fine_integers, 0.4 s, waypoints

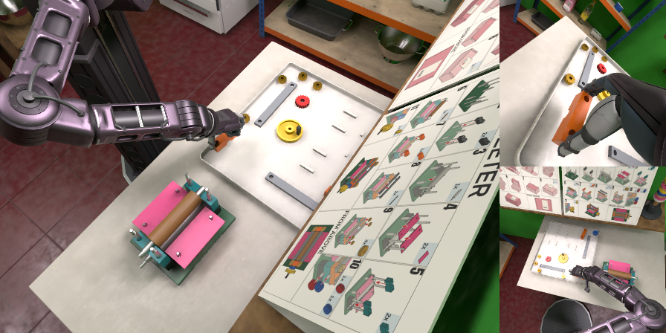R 332 -284 71, 0 0 -100, 62 79 0, 80, tips 12 -7 104, 20 86 105, 6 86 106, -8 34 52, -17 33 47. Base. Camera 489 -757 802, -10 47 -88, 99 13 -4
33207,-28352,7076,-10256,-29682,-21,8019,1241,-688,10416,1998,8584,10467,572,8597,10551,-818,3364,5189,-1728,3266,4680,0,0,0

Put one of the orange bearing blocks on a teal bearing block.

30980,-34218,13138,-14259,-27904,-43,6495,1338,1316,10657,1923,7464,10682,473,7700,10552,-814,3356,4892,-1758,3368,4383,2,8,0
